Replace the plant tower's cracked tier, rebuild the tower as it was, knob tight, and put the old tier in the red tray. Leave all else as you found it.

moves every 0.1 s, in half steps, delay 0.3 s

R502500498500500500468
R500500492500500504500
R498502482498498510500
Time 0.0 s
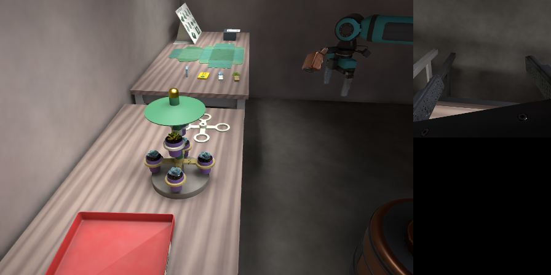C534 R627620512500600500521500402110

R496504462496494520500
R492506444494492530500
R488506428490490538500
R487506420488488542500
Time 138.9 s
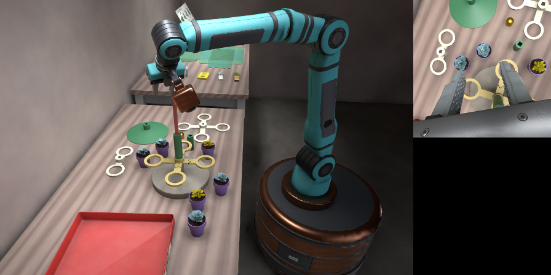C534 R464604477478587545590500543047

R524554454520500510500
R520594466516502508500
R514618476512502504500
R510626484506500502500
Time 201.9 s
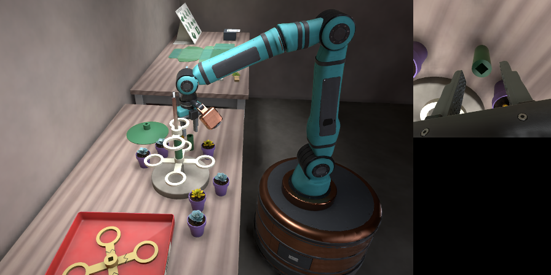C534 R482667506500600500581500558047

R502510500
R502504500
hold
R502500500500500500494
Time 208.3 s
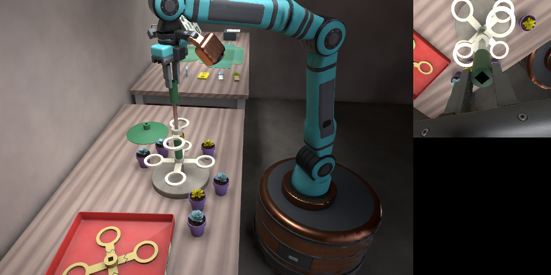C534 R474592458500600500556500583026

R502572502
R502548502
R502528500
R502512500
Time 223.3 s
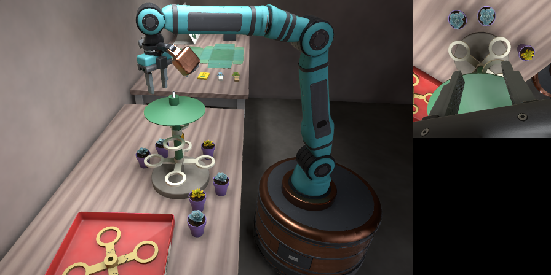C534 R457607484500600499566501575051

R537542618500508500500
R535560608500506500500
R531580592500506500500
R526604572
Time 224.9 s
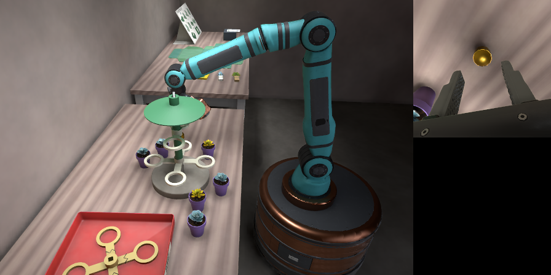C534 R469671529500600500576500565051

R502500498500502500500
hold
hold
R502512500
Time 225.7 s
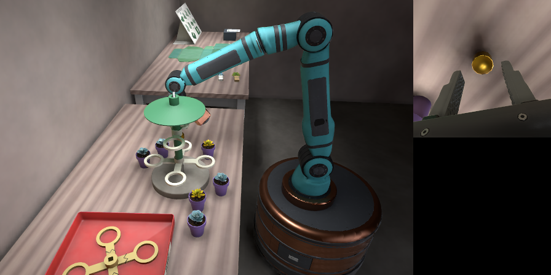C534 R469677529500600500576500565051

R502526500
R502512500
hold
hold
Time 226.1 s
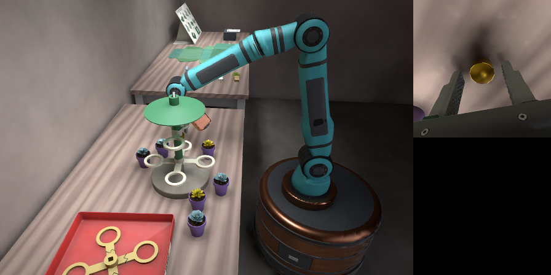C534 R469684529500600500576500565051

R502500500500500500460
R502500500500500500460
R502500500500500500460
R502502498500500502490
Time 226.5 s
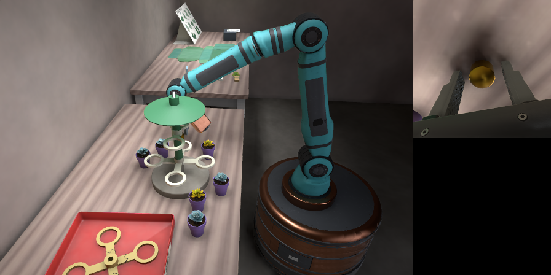C534 R469685529500600500576500565051

R502502498500500502490
R502502498500500500490
hold
hold
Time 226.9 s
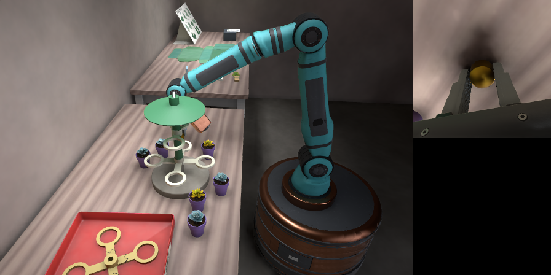C534 R470685529500600500576500565030

hold
hold
hold
R502484500
R502462500
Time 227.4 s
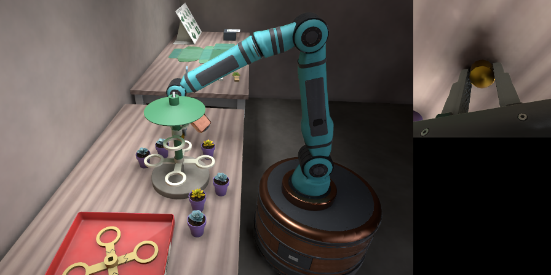C534 R470685529500600500576500565030

R500426500
R500398498
R500376496
R502366494500498502500
R502364490500496502500
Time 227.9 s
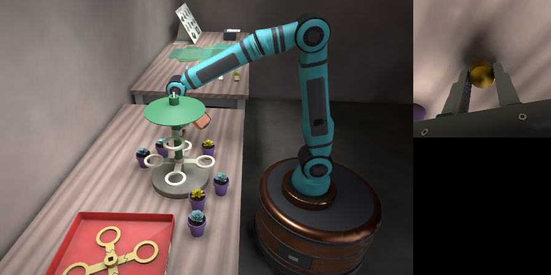C534 R470680529500600500576500565030

R504364488500496500500
R504364482500494500500
R504366478500494500500
R504368470500490500500
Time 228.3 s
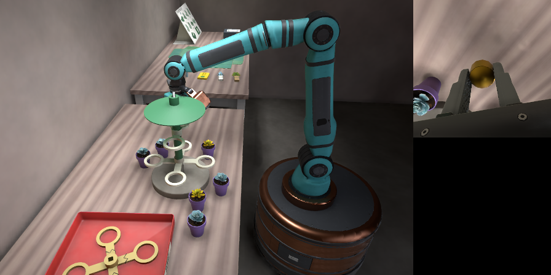C534 R469658528499600500576501566030

R504370464500488500500
R504378450500482500500
R506386434500478500500
R509410412500472500500
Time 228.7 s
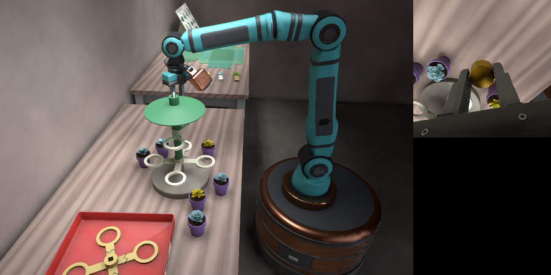C534 R470634524500600500573500568030

R509432394500466500500
R511450380500464500500
R511454374500464500500
R513452374498470500500
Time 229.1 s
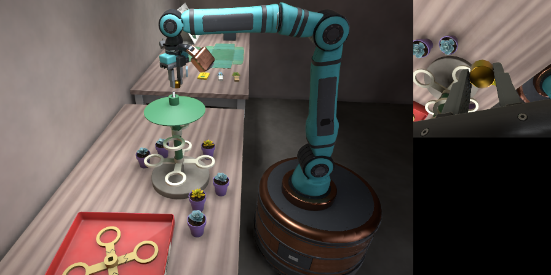C534 R470614514500600500564500577030

R513446376498476500500
R515438378498482500500
R513434380500482500500
R511432382500476500500
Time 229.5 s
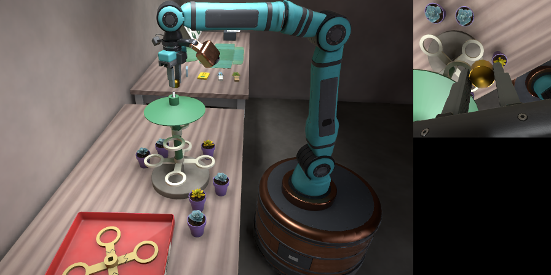C534 R472605493500600500546500589030

R509438388498470500500
R507456408498466500500
R504478434498464500500
R502504466498462500500
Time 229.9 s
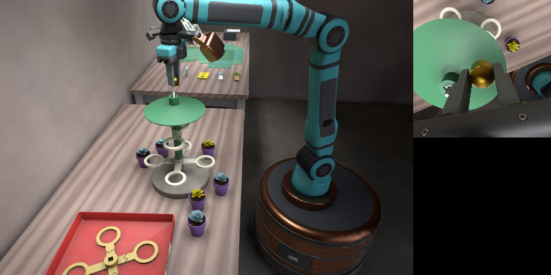C534 R474594472500600501535499594030

R502522486500464500500
R502528498500470500500
R502522500500478502500
R502514502500486500500
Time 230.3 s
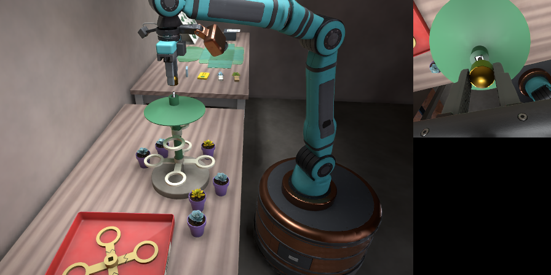C534 R474588458500600500514500599030

hold
hold
hold
hold
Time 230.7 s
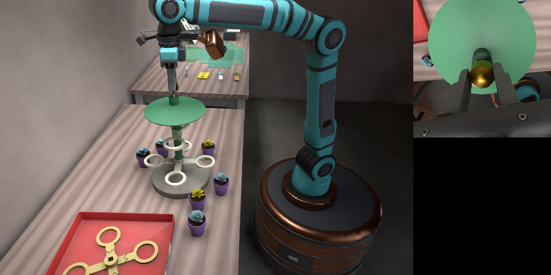C534 R474592458500600500499500600030

R502500500500496500500
R502500500500492500500
R502500500500486500500
R502500502500484502500
R502504502
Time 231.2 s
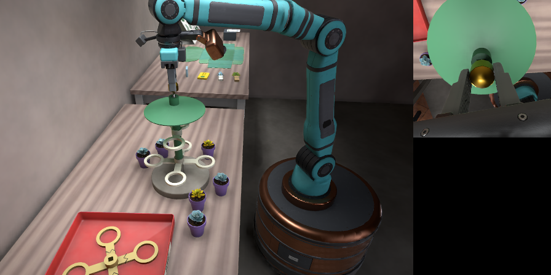C534 R474593458500600500497500600030

R502508502500492500500
R502512500
R500514500
hold
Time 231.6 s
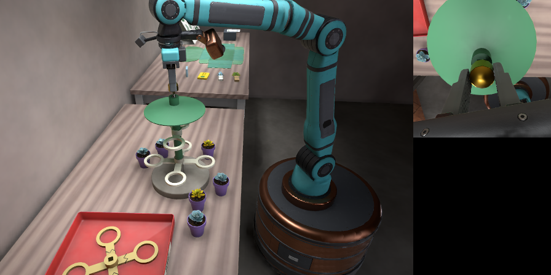C534 R474593458500600500489500599030

hold
hold
R502504502
R502510502
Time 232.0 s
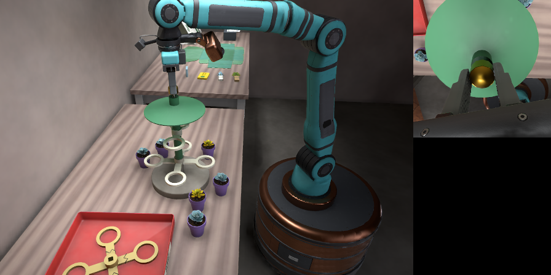C534 R474595458500600500488500599030

R502514502
R502512500500508502500
R502508500500546502500
R502506500500590500500
R502506500500624500500
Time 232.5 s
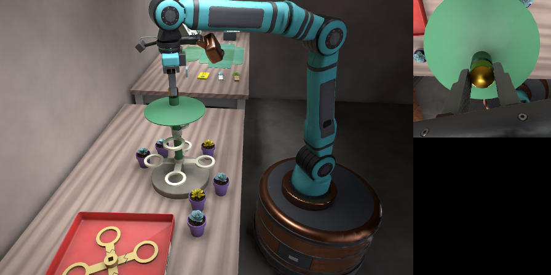C534 R474597458500600500488500599030

R502506500500636500500
R502506500500640500500
R502506500500640500500
R502504500500638500500
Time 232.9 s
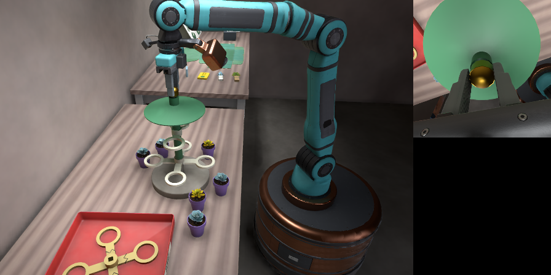C534 R474597458500600500539500592030

R502504500500638502500
R502504500500638502500
R500504500500640502500
R500504500500640502500
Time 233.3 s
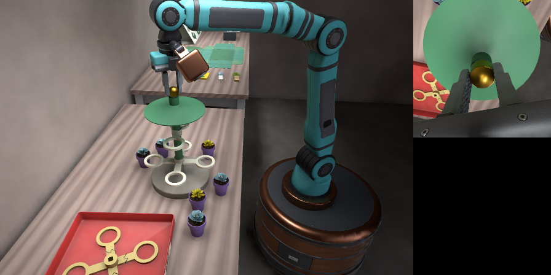C534 R474597458500600500595500532030

R500504500500640502500
R500504500500638502500
R500504500500638502500
R500504500500638502500
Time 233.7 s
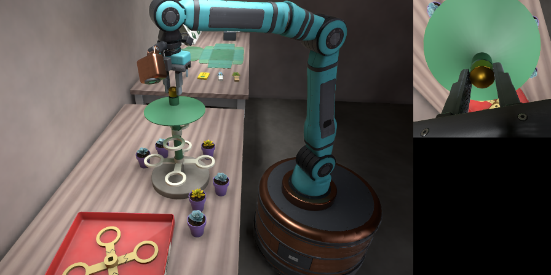C534 R474597458500600500587500451030

R500504500500638502500
R500504500500640500500
R500504500502640500500
R500504502502640500500
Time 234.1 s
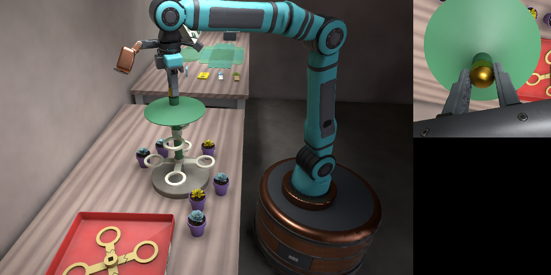C534 R474597458500600500523500403030

R500504502502638500500
R500504502502638500500
R500504502502638500500
R500504502502638500500
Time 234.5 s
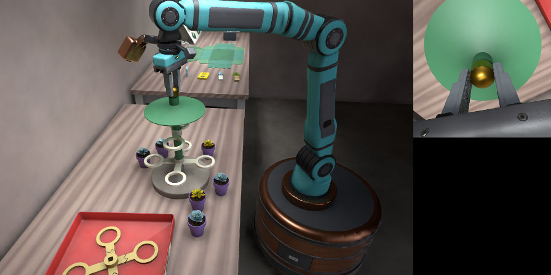C534 R474597458501600500443500418030

R502504502502638500500
R502504502502640500500
R502504502500640500500
R502504502500640498500
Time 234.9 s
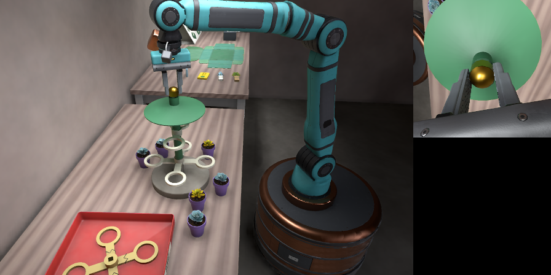C534 R474597458500600499401500487030

R502504502500630498500
R502504502500592498500
R502504502500548500500
hold
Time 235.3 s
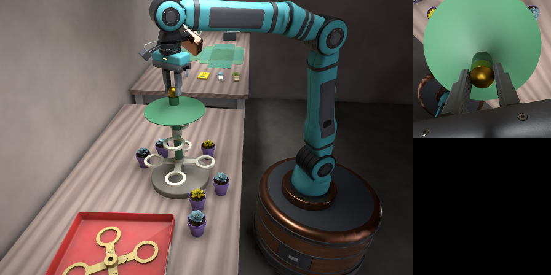C534 R474597458500600500424500565030

hold
hold
R502504502500500500511
hold
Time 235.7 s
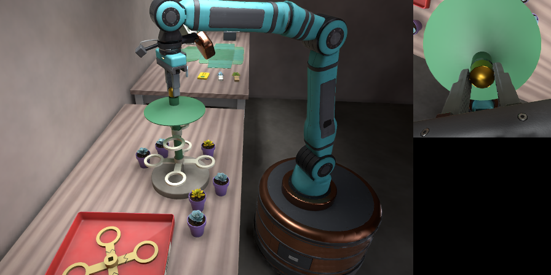C534 R474597458500600500447500585030

hold
hold
R502500500500492500500
R502500500500454500500
R502500500500410500500
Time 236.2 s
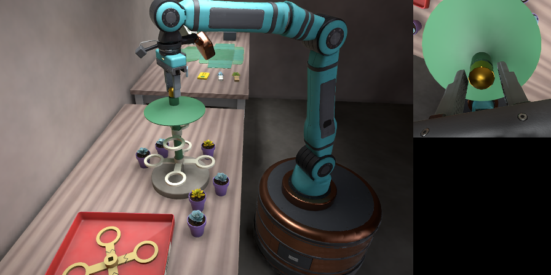C534 R474598458500600500447500585041

R502500500500376500500
R502500500500364500500
R502500502500362500500
R502500502500362500500
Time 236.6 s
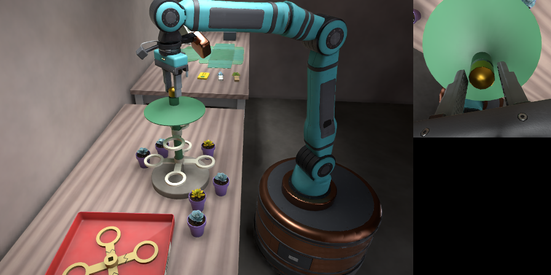C534 R474597458500600500429500570041

R502502502500362500500
R502502500500362500500
R502502500500362502500
R504500500500362502500
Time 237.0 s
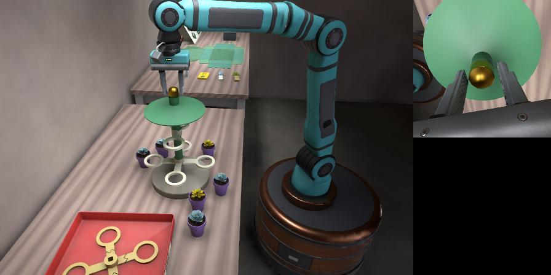C534 R474597458501600500400501496041

R504500502498362502500
R502500502498362500500
R502500502500364500500
R502500502500364500500
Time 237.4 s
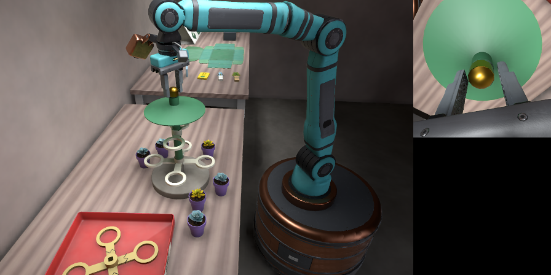C534 R474597458501600501436501423041

R502500500500362500500
R502500502498362500500
R502500500498362500500
R502500502498362500500
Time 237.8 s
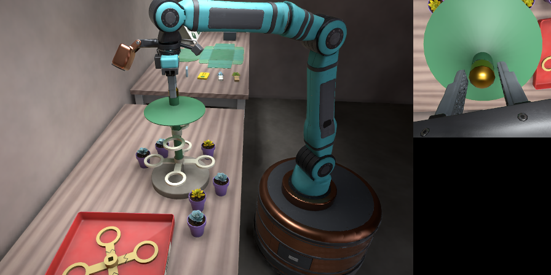C534 R474597458500600501514501401041

R502500502500362500500
R500500502500362500500
R502500500500364500500
R502500500500364500500
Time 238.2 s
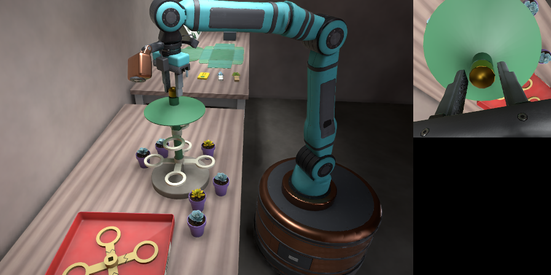C534 R474597458500600500583501444041

R502500500500362498500
R502500500500362498500
R502500500500362498500
R502500502500362500500
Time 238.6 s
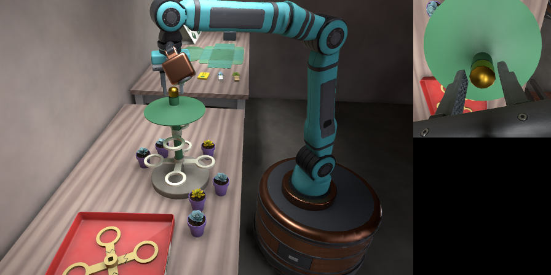C534 R474597458499600500597501524041

R502500502500362500500
R502500502500370500500
R502502500500410500500
R502502500502454500500
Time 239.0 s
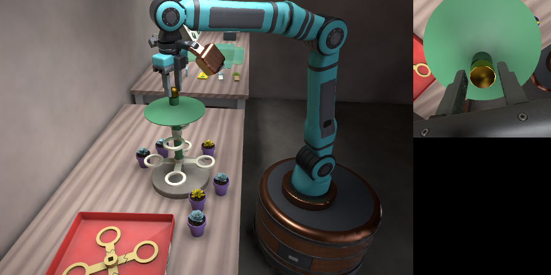C534 R474597458500600499547501588041

hold
R502500500502498500460
hold
hold
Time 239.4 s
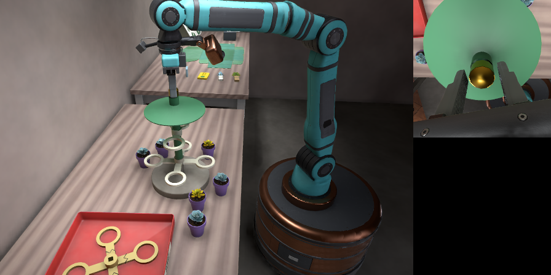C534 R474597458500600499488501599041

hold
R502500502500508500500
R502500502500548500500
R502500502500592500500
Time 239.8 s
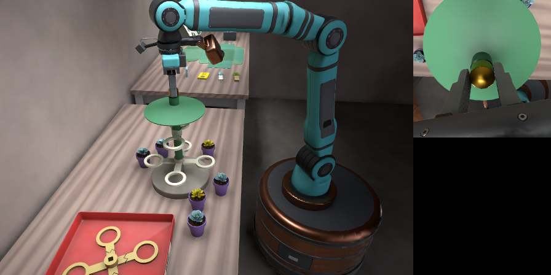C534 R474597458500600500487500599031

R502500500500624500500
R502500500500634500500
R502500500500636500500
R502500500500638502500
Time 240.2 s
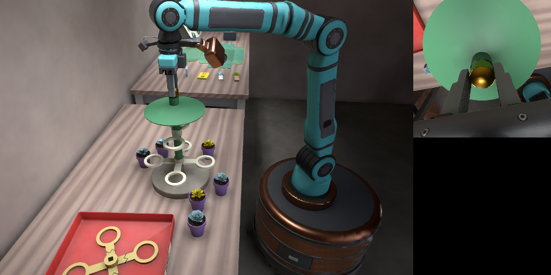C534 R474597458500600500521500598031

R502500500500638502500
R502500500500638502500
R502500500500638500500
R502500500500638500500
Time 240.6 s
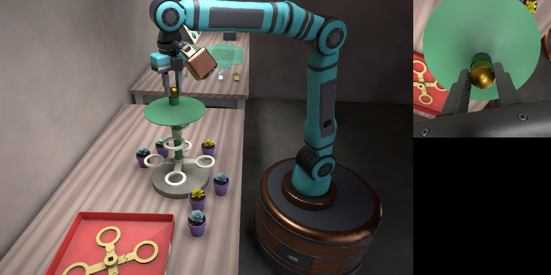C534 R474597458500600500586500551031

R502500500500638502500
R502500500500638500500
R500500500500638500500
R500500500500638500500
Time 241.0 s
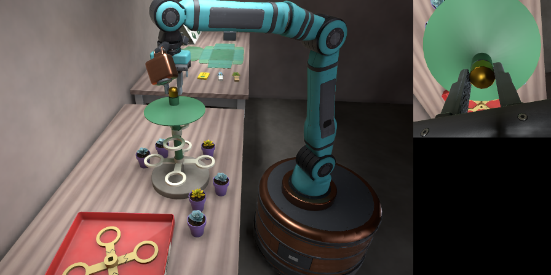C534 R474597458500600500595500470031

R500500500500636500500
R500500500502636500500
R500500500502638500500
R500500500502638500500
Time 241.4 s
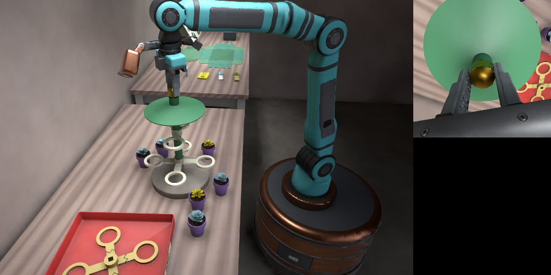C534 R474597458500600500542500409031

R500500502502638500500
R500500502502638500500
R500500502502638500500
R500500502502638500500
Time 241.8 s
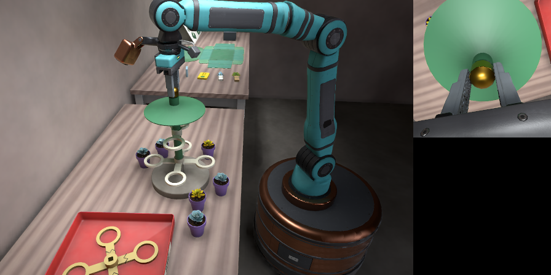C534 R474597458501600500461500408031

R500500502502638500500
R502500502502638500500
R502500502502636500500
R502500502500636498500
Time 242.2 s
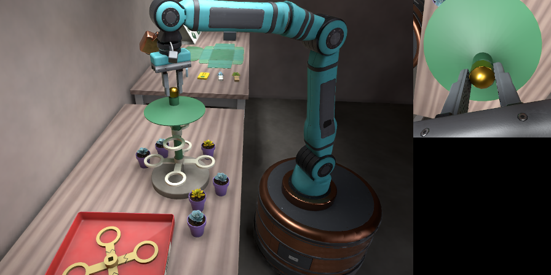C534 R474597458500600499405500467031

R502500502500638498500
R502500502500630498500
R502500502500592498500
hold
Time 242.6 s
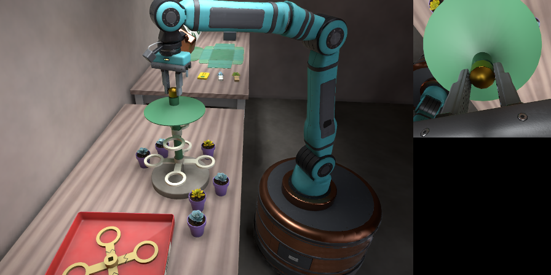C534 R474597458500600499412500548031

R502500502500514498500
hold
hold
R502500502500500500510
